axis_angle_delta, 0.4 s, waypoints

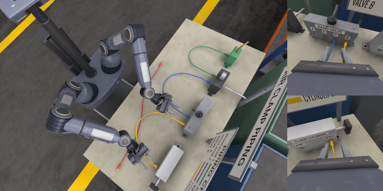R 703 -262 98, 77 -17 -62, -21 -98 1, 40. L 664 83 106, 78 17 -60, 21 -98 1, 40. Base. Camera 715 -163 1062, -27 21 -94, 81 58 -10

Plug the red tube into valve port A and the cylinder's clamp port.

right position: -3.6 -1.9 1.9; rotation: -0.10 -0.23 -0.97 19.2; gripper: 4.3
left position: -7.2 5.4 1.3; rotation: 0.06 -0.15 0.99 22.3; gripper: 4.3
base: 0.0 0.0 0.0
